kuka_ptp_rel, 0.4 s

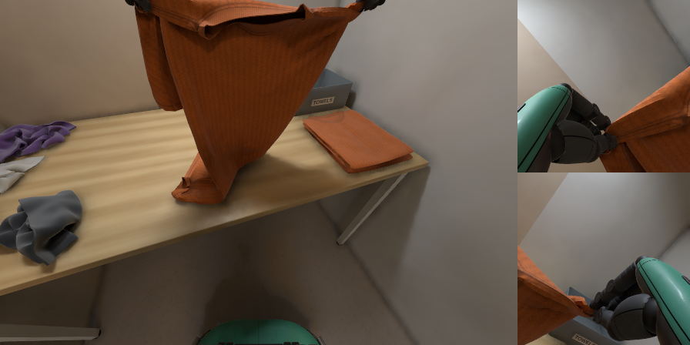R joints 117 63 -69 112 67 -61 40, 587 -184 413, 56 15 -82, 79 22 58, 0, tips 14 43 123, 23 52 126, 5 41 122, -12 47 122, -28 49 109. L joints 84 46 -26 112 52 -81 28, 587 194 414, 57 -15 -81, -79 20 -58, 0, tips 18 -43 125, 22 -58 127, 4 -46 125, -12 -46 121, -28 -49 109. Torso joints 179. Base. Head 0 34. Camera 179 0 422, 69 0 -73, 0 -100 0

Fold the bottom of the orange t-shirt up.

R: PTP_REL {A1 -7.50, A2 -2.84, A3 5.47, A4 -3.04, A5 -1.37, A6 -1.55, A7 -2.54}
R: GRIP(0.2)
L: PTP_REL {A1 -1.93, A2 -2.22, A3 -0.09, A4 -3.12, A5 -1.11, A6 0.18, A7 -1.96}
SET_torso({t1 35.5})
